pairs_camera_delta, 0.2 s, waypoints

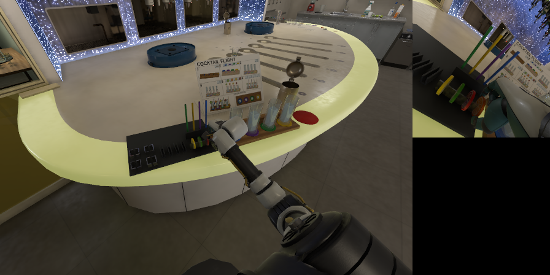R 30 0 819, -10 56 82, -36 -79 50, 29, tips 15 16 124, 15 76 125, 6 44 67, -10 40 60, -21 40 54. Base. Head -35 41. Camera 595, 0 -74 -67

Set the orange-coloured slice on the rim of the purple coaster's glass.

position x=+1 y=-8 z=-7 rotation rx=-0.2 ry=+0.2 rz=-0.1 grip=-14 thumb thumb_x=+1 thumb_y=+13 thumb_z=-2 index index_x=+1 index_y=-12 index_z=-2 middle middle_x=+0 middle_y=+0 middle_z=-3 ring ring_x=+0 ring_y=+1 ring_z=-3 little little_x=+0 little_y=+0 little_z=-2 | base forward=+0 left=+0 turn_left=+0.0 | head pan=+0.1 tilt=+0.0
